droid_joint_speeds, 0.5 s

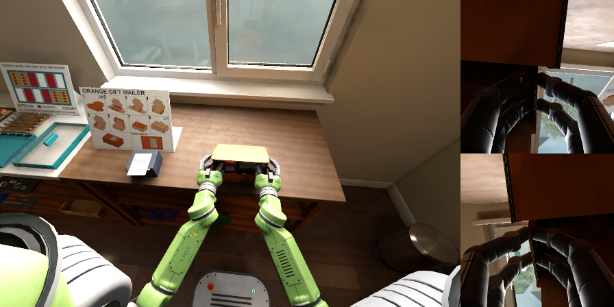R joints -24 -43 47 93 -44 -37 -23, 546 -102 112, 98 -2 -21, 3 100 6, 0, tips 18 -13 144, 18 -1 143, -18 3 145, -18 -9 145. L joints -22 -36 34 102 -39 -37 -28, 546 117 112, 98 3 -20, -5 100 -6, 0, tips 18 5 146, 18 -8 146, -18 -8 146, -18 5 146. Torso joints 726. Base. Head 5 51. Camera 106 7 707, 63 6 -78, 9 -100 0

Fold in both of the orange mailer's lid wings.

[0.00, 0.01, -0.02, 0.00, -0.03, 0.01, 0.03, 1.00, 0.000, 0.000, 0.000, 0.000, 0.000, 0.000, 0.000, 0.000, 0.000, 0.000, 0.003, -0.003, 0.00, -0.01, 0.00, 0.00, 0.01, 0.01, -0.02, 1.00, 0.000, 0.000, 0.000, 0.000, 0.000, 0.000, 0.000, 0.000, 0.000, 0.000, 0.000, 0.000, 0.000, 0.000, 0.000, 0.000, 0.00, 0.00]
